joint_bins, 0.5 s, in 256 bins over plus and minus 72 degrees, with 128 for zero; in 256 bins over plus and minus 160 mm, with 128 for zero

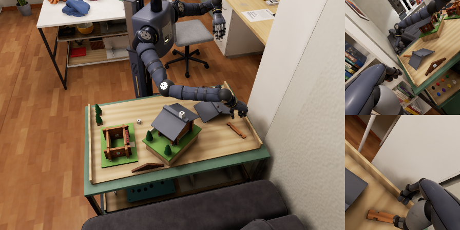R joints 62 38 -43 57 77 -68 -41, 698 -318 116, 7 -3 -100, 71 70 3, 30, tips 15 24 125, 23 69 126, 6 70 125, -10 40 66, -22 39 59. L joints 30 66 -6 135 99 -71 -6, 389 190 275, 13 -22 -97, -48 84 -26, 96, tips 15 12 123, 21 -106 124, 4 -106 125, -13 -107 122, -28 -104 102. Torso joints 614. Base. Camera 761 -1305 1144, -28 61 -74, 91 42 -1

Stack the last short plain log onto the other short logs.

128 119 129 102 137 123 83 81 128 128 128 128 128 128 128 128 128 128 128 128 128 128 128 128 128 128 128 128 128 128 255 128 128 128 128 128 128 128 128 128 128 128 128 128 128 128 128 128 128 128
